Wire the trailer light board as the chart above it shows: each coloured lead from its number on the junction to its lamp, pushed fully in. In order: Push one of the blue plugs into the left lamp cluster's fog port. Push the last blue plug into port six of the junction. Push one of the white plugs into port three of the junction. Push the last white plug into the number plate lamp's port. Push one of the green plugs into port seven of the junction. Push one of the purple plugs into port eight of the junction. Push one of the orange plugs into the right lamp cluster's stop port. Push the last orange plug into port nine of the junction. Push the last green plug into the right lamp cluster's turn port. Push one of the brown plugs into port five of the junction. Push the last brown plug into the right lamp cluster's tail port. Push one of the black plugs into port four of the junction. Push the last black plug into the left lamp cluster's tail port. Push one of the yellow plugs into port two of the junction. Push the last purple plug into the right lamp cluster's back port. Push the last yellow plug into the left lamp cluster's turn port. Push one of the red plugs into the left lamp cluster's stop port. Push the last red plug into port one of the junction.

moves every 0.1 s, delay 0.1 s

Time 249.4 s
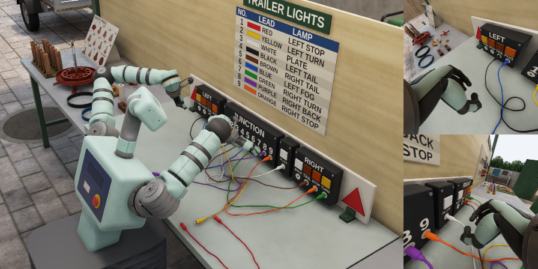C530 R558750644558579519553481417007t515526590i515553591m506537562e512690591 L482731710544590492537474411010t514477591i515444591m505464562e396689706

B500459499
B500468500
B500477500
B500487500
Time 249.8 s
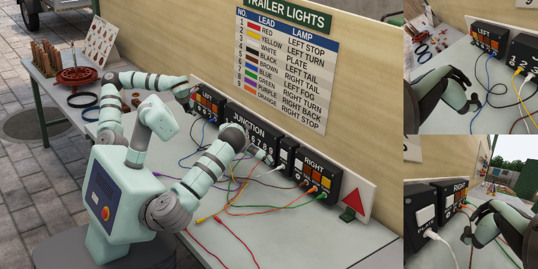C530 R567750630558579519553481417007t515526590i515553591m506537562e522690575 L491731697544590492537474411010t514477591i515444591m505464562e406689690

hold
hold
hold
hold
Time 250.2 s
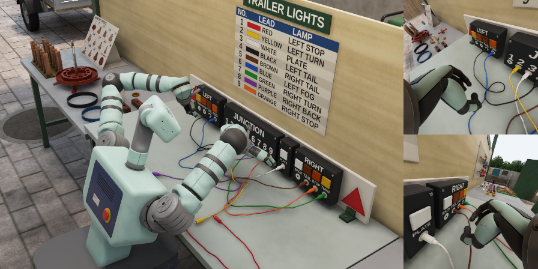C530 R568750629558579519553481417007t515526590i515553591m506537562e524690572 L492731695544590492537474411010t514477591i515444591m505464562e408689687

hold
R497499497500498500500t499498500i499502500
R492499500500496500500t499492501i499508500
R486499501501493501500t498491501i498510500
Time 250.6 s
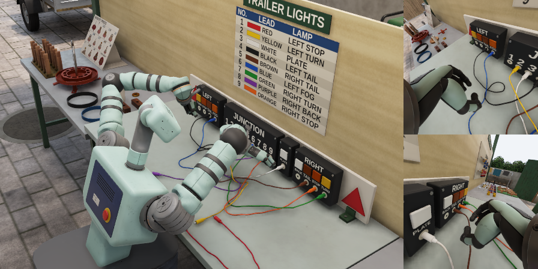C530 R567750628558579520555481418008t515525590i515554591m506537562e524689572 L492731694544590492537474411010t514477591i515444591m505464562e408689688

R480501502501489501500t499491501i499508500
R475501502500485502500t499495500
R470502503500483502500
R468502504500482502500
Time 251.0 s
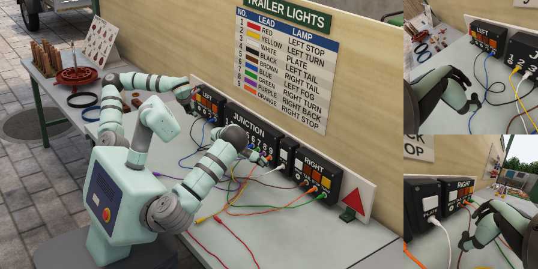C530 R557751630551580531569483430022t513515591i513564591m506537562e525686569 L492731695544590492537474411010t514477591i515444591m505464562e408689688

R468502504500481502500
R468501504500481502500
R467500504500481503500
R468500504500481503500
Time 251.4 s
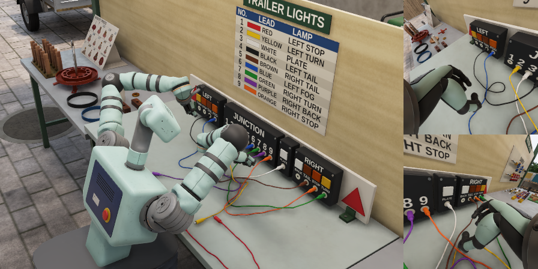C530 R542752633538581544587484453023t513515591i513564591m506537562e525683566 L492731695544590492537474411010t514477591i515444591m505464562e408689688

R468500504500481502500
R468499504500481502500
R468498504499482502500
R468498505499482502500
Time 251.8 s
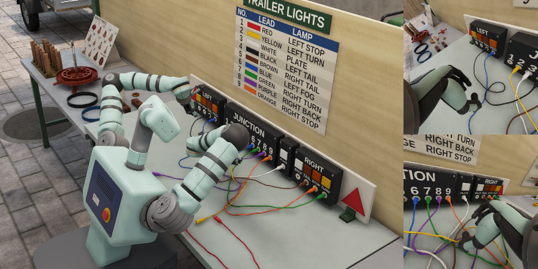C530 R529753636524582552596487477023t513515591i513564591m506537562e525681564 L492731695544590492537474411010t514477591i515444591m505464562e408689688

R468499505499481502500
R469499505499481502500
R469498505499481502500
R468499505499481502500
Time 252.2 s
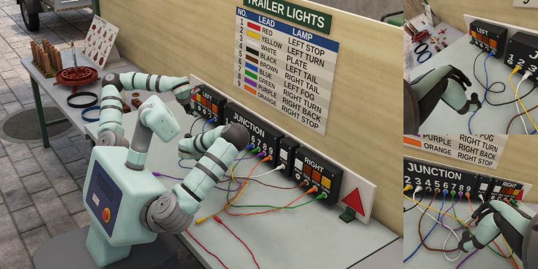C530 R513753639504584555599489509023t513515591i513564591m506537562e525680563 L492731695544590492537474411010t514477591i515444591m505464562e408689688

R468499505499481502500
R468499505499481502500
R469499506499481501500
R468501506498481501500
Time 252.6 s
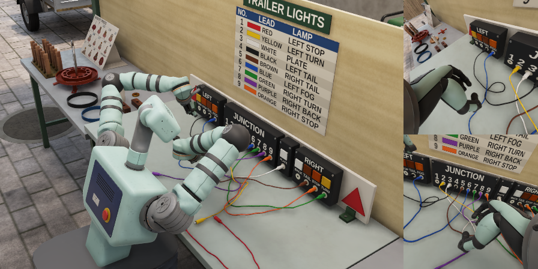C530 R500753642489585552594492534023t513515591i513564591m506537562e526682564 L492731695544590492537474411010t514477591i515444591m505464562e408689688

R468504505498481502500
R468506506499481501500
R468509506499481501500
R468512506498481501500
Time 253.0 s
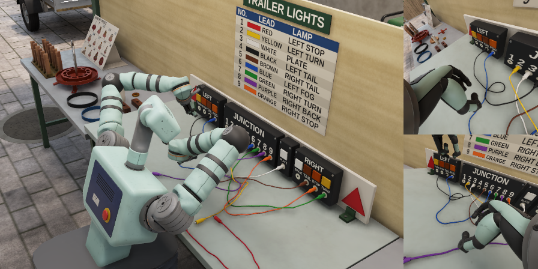C530 R485755645474586544580494559023t513515591i513564591m506537562e526685567 L492731695544590492537474411010t514477591i515444591m505464562e408689688

R468513506498481501500
R469514506498481501500
R470514506499481501500
R472517505499481500500
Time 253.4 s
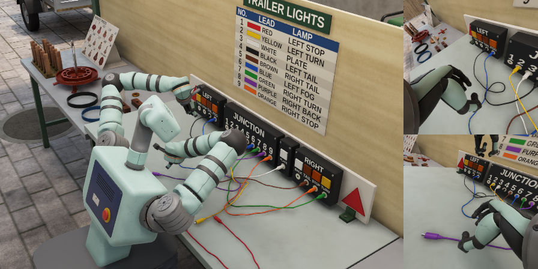C530 R469762648460587530557497582023t513515591i513564591m506537562e525692573 L492731695544590492537474411010t514477591i515444591m505464562e408689688

R476519505498482500500
R482518504499485500500
R488515503499488500500
R493510501499492500500
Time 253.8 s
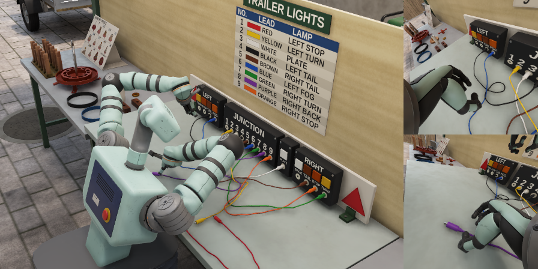C530 R459771650455588517534499594023t513515591i513564591m506537562e523699579 L492731695544590492537474411010t514477591i515444591m505464562e408689688

R497505500500496501500
R499502499
R499500499500499500500
hold
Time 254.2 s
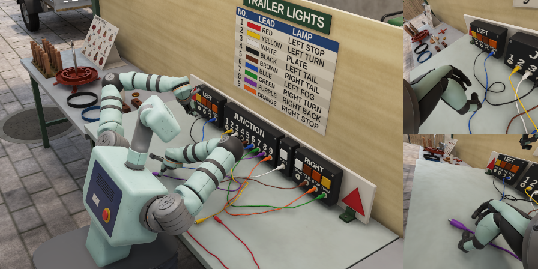C530 R458773651453587514528500596023t513515591i513564591m506537562e523702580 L492731695544590492537474411010t514477591i515444591m505464562e408689688

hold
hold
R494504500t501506499i501495500
R488510502
R488512502501501500500t501505500
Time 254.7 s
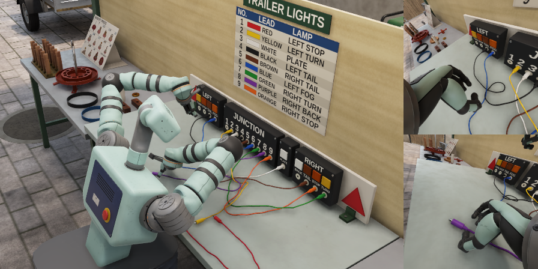C530 R456774651453587513528500596022t513516591i514563591m506537562e522703581 L492731695544590492537474411010t514477591i515444591m505464562e408689688

R490511501i500495500
R494507500i500495500
R498504499t500501500i500495500
Rt500502500i501495500
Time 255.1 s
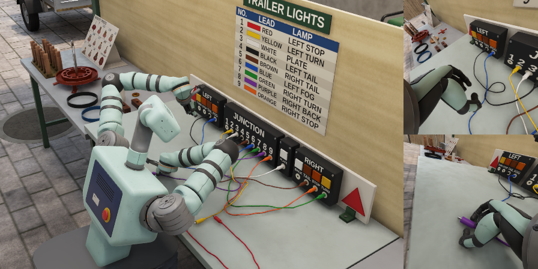C530 R452779652453587514529500596013t514521591i514556591m506537562e520708585 L492731695544590492537474411010t514477591i515444591m505464562e408689688

R499501499t500503500i501495500
Rt500503500i501495500
Rt499504500i500495500
Rt499504500i499501500
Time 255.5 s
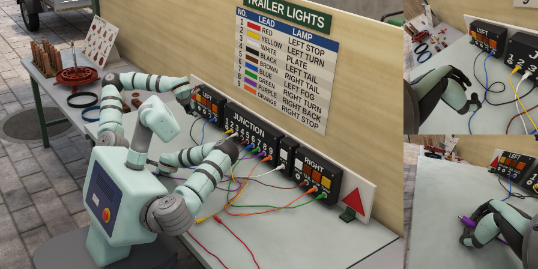C530 R452780652453587514529500596008t515523590i515551591m506537561e520708585 L492731694544590492537474411010t514477591i515444591m505464562e408689688

Rt499504500
hold
Rt500502499i501496499
Rt500509496i502489495m500500498
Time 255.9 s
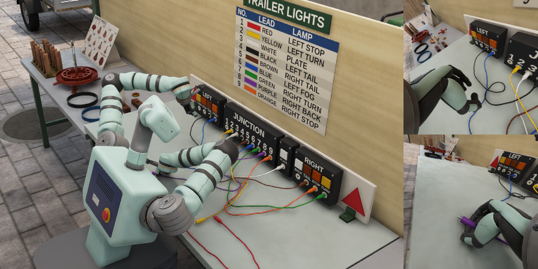C530 R452780652453587514529500596005t515526590i515551591m506537562e520708585 L492731695544590492537474411010t514477591i515444591m505464562e408689688

Rt501515492i503484491m500500497
Rt501517491i503484490
Rt501517491m500500497
Ri503485491
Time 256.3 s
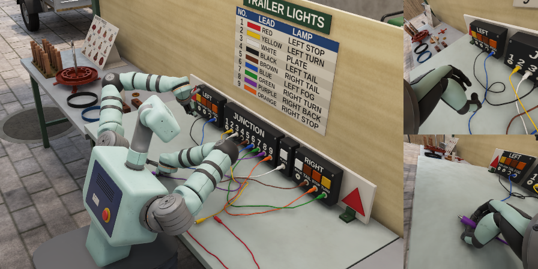C530 R452780652453587514529500596002t515528589i516547590m506537559e520709585 L492731695544590492537474411010t514477591i515444591m505464562e408689688

Rt502516492m500500497
hold
R500499499
R500496499500502500500m500500498
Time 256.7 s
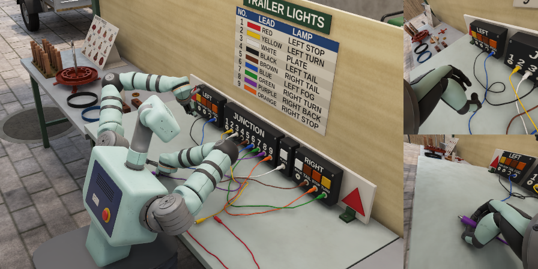C530 R452780652453587514529499596001t515529589i516547590m506537556e520709585 L492731695544590492537474411010t514477591i515444591m505464562e408689688

R500491498500504500500
R501483497500507500500t502512495i503487493m500500498
R503476497500511500500t501507497i502491495m500500498
R511472494501515501500t500506498i501493496m500501498
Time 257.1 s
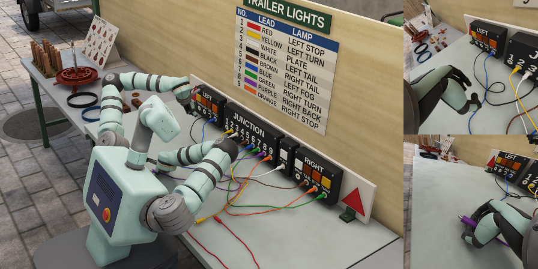C530 R452776652454587517535500594001t515529589i515548591m506537554e519706585 L492731695544590492537474411010t514477591i515444591m505464562e408689688

R521471491501517501500
R530473489501518500500t501508497i501492495
R537475487500519500500t501510495i502490494
R541477486500519500500t502512494i503488493
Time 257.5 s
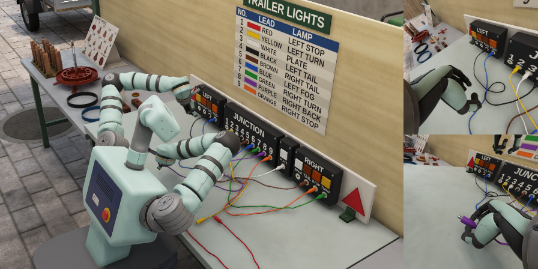C530 R461765649459587529557499582003t515528590i515548591m506538552e521696579 L492731695544590492537474411010t514477591i515444591m505464562e408689688

R542479485501519500500t502514493i503487492
R543482485501519500500t502515492i503486490
R543485485500519500500t502517491i504484489
R542489486500519500500
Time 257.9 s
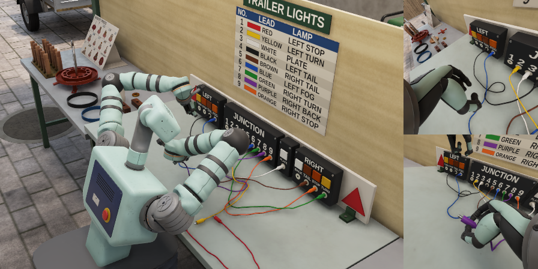C530 R480756644469586541578499562002t515528589i516547591m506538552e527688568 L492731695544590492537474411010t514477591i515444591m505464562e408689688

R543493486501520500500t502517491
R543496486501520500500
R543498486500519499500
R542498486500519499500
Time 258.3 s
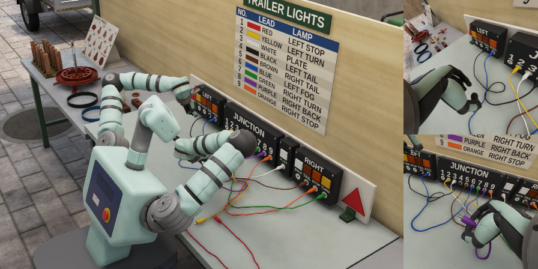C530 R499753638481585549593499537001t515529589i516547591m506538552e531684559 L492731695544590492537474411010t514477591i515444591m505464562e408689688

R543498486501519499500
R543499486501519499500
R542500486501520500500
R542500486501520500500
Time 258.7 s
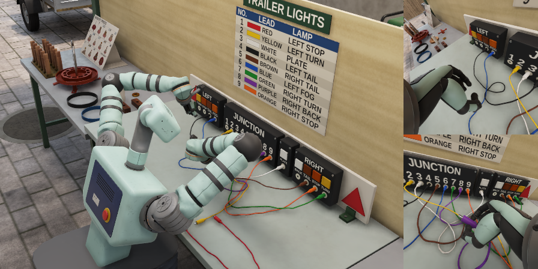C530 R516752633495585553599498513001t515529589i516547591m506538552e534684553 L492731695544590492537474411010t514477591i515444591m505464562e408689688

R542500487500519499500
R542500487500519499500
R542501486501519499500
R542503486501519499500
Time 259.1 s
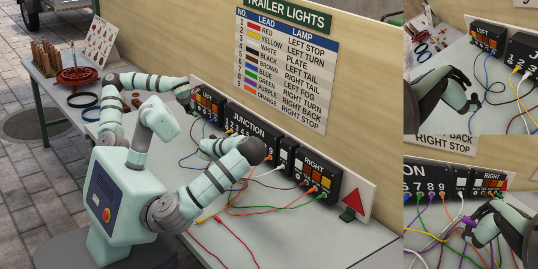C530 R538753627512584553598498480001t515529589i516547591m506538552e537684548 L492731695544590492537474411010t514477591i515444591m505464562e408689688

R541504487500519499500
R541506487500519499500
R541508487501519498500
R541509488501519498500
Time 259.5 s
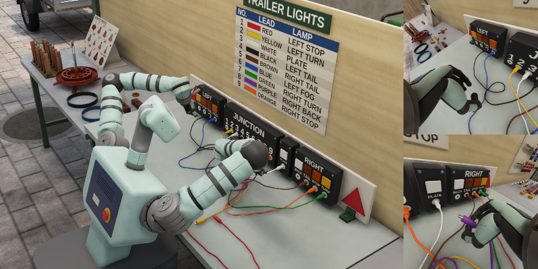C530 R557756621528584547588498452001t515529589i516547591m506538552e539687547 L492731695544590492537474411010t514477591i515444591m505464562e408689688

R540509490501519499500
R537511494500518499500
R532513499500516499500
R524514505501514499500
